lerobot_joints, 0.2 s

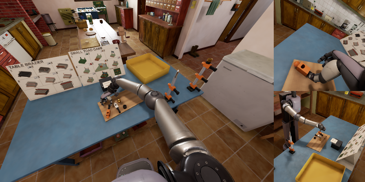R joints 80 7 86 44 -53 -66 -48, 538 96 92, -33 6 -94, 18 98 0, 27, tips 13 12 104, 13 66 105, 6 37 62, -8 34 55. Torso joints 830. Base. Head -15 49. Camera 127 -21 661, 64 -17 -75, -26 -97 0
{"j1.pos": 79.5, "j2.pos": 7.1, "j3.pos": 86.4, "j4.pos": 44.4, "j5.pos": -52.7, "j6.pos": -66.1, "j7.pos": -47.8, "grip.pos": 34, "thumb_x.pos": 13.0, "thumb_y.pos": 11.9, "thumb_z.pos": 104.5, "index_x.pos": 12.6, "index_y.pos": 66.1, "index_z.pos": 105.1, "middle_x.pos": 5.7, "middle_y.pos": 37.0, "middle_z.pos": 62.2, "ring_x.pos": -8.1, "ring_y.pos": 34.1, "ring_z.pos": 55.5, "t1.pos": 830.3, "forward.pos": 0.0, "left.pos": 0.0, "turn_left.pos": 0.0, "pan.pos": -15.0, "tilt.pos": 48.6}

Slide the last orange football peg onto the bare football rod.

{"j1.pos": 79.2, "j2.pos": 7.2, "j3.pos": 86.3, "j4.pos": 44.5, "j5.pos": -52.8, "j6.pos": -65.7, "j7.pos": -47.9, "grip.pos": 31, "thumb_x.pos": 13.0, "thumb_y.pos": 13.9, "thumb_z.pos": 104.5, "index_x.pos": 12.6, "index_y.pos": 64.1, "index_z.pos": 105.1, "middle_x.pos": 5.7, "middle_y.pos": 37.0, "middle_z.pos": 62.3, "ring_x.pos": -8.1, "ring_y.pos": 34.1, "ring_z.pos": 55.6, "t1.pos": 830.3, "forward.pos": 0.0, "left.pos": -0.2, "turn_left.pos": 0.0, "pan.pos": -14.9, "tilt.pos": 48.6}
